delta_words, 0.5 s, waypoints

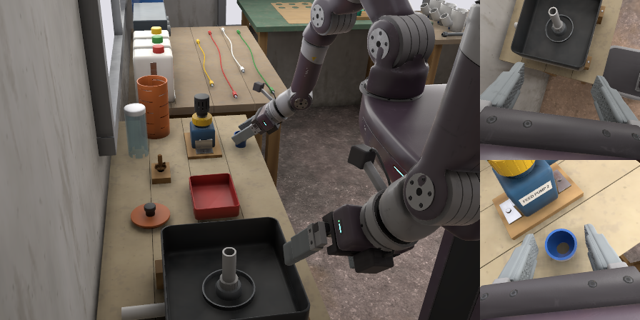R 20 707 1334, -73 65 20, 27 0 96, 66. L 127 461 521, -39 79 47, 92 29 27, 94. Base. Camera 729, 1 51 86, 100 -2 0

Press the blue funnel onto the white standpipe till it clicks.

R left 2 down 5 away 1 tipaway 0 L right 0 B500500500
